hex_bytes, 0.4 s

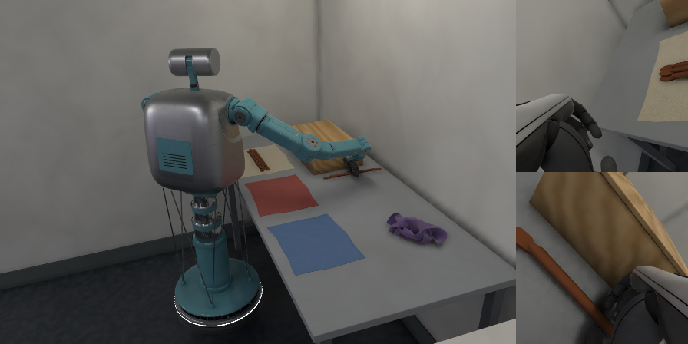R 386 965 1846, 11 99 3, -20 0 98, 17, tips 17 25 106, 17 70 107, 6 44 74. L -334 850 2171, 0 100 0, -38 0 -92, 17, tips 17 -24 106, 17 -69 107, 7 -43 74. Base. Camera 963, -4 44 90, 100 8 0

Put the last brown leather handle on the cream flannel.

80680681E800800800DE28038338038017D77FE800800800800800800800800800D3F800800800800800800800800800800800800
